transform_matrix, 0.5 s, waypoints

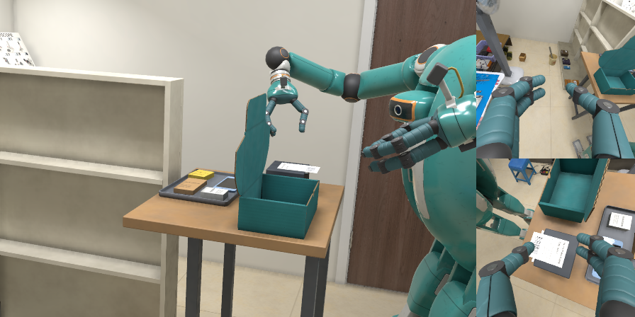R 427 -224 187, -17 56 -81, 98 14 -11, 65, tips 0 -42 145, 12 40 146, -12 40 146. L 322 528 291, 81 -32 -50, -28 -95 15, 32, tips 0 25 146, 12 -24 147, -12 -24 147. Base. Camera 486 1292 447, 5 -97 -23, -100 -6 5
right matrix: -0.053 0.983 -0.173 0.427 0.818 0.142 0.558 -0.224 0.573 -0.112 -0.812 0.187; gripper: 0.065; thumb: 0.000 -0.042 0.145; index: 0.012 0.040 0.146; middle: -0.012 0.040 0.146
left matrix: 0.522 -0.280 0.806 0.322 -0.021 -0.948 -0.316 0.528 0.853 0.148 -0.501 0.291; gripper: 0.032; thumb: 0.000 0.025 0.146; index: 0.012 -0.024 0.147; middle: -0.012 -0.024 0.147
base: 0.000 0.000 0.000

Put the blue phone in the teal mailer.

right matrix: 0.198 0.980 -0.005 0.554 0.975 -0.197 0.099 -0.235 0.096 -0.024 -0.995 0.123; index: 0.012 0.041 0.146; middle: -0.012 0.041 0.146
left matrix: 0.522 -0.280 0.806 0.323 -0.021 -0.948 -0.316 0.529 0.853 0.148 -0.501 0.291; index: 0.012 -0.023 0.147; middle: -0.012 -0.023 0.147
